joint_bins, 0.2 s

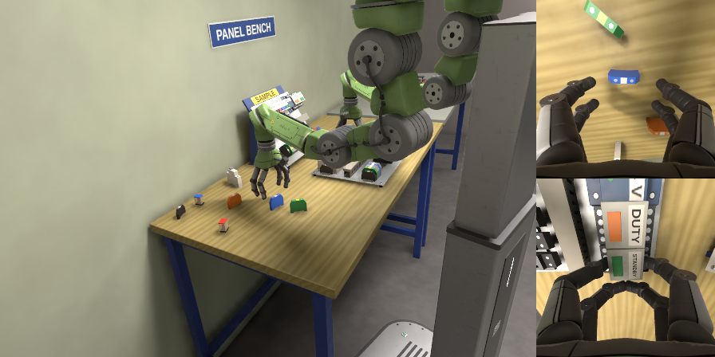R joints 16 16 43 45 134 130 101, 573 -341 85, 1 0 -100, 96 27 1, 37, tips 18 -26 145, 18 27 145, -18 4 139, -18 -5 139. L joints 0 -16 72 46 46 -128 -44, 498 199 72, 0 -1 -100, -1 100 -1, 84, tips 18 50 147, 18 -50 147, -18 -49 147, -18 50 147. Torso joints 810. Base. Camera -343 868 614, 71 -56 -42, -65 -75 -10

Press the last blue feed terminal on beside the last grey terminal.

128 128 128 128 128 128 128 46 128 128 127 129 128 128 128 128 128 128 128 128 128 128 128 128 128 128 128 171 128 128 128 128 128 128 128 128 128 128 128 128 128 128 128 128
